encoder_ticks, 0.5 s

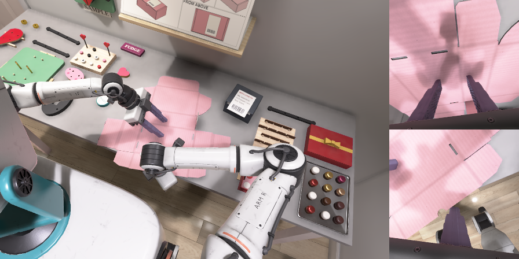R joints 78 23 -107 125 -118 81 -40, 304 -52 815, 12 1 -99, -54 -84 -8, 0. L joints 58 36 -75 93 -101 56 -28, 488 34 819, 11 -53 -84, 98 20 0, 58. Torso joints 376. Base. Camera 90 -191 1601, 48 11 -87, 34 -94 7
2935,2306,835,3466,701,2965,1592,0,2703,2454,1191,3110,895,2689,1728,58,376,0,0,2048

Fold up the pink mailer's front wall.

2956,2288,783,3579,492,3039,1744,0,2696,2449,1181,3099,882,2687,1729,58,375,0,0,2048
